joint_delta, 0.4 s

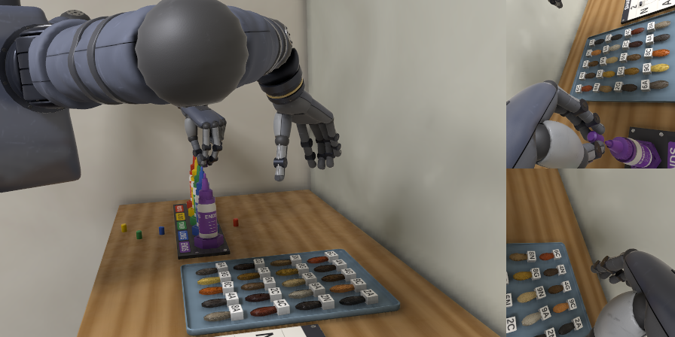R joints 91 94 -87 136 -104 60 -150, 406 -314 238, 0 0 -100, 96 30 0, 96, tips 15 -12 123, 21 106 124, 4 106 125, -13 107 122, -28 104 102. L joints 115 37 -124 113 119 -31 -25, 450 47 207, 0 -1 -100, -15 99 -1, 5, tips 15 -36 125, 24 -55 126, 6 -56 125, -10 -42 57, -22 -41 51. Torso joints 763. Base. Camera -173 -949 395, 60 78 -18, 79 -61 -5

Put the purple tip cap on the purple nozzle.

R500499500501499501502500 L496508503502502494489495t503488497i498507498m500506497r500499499l500499499 B500500500
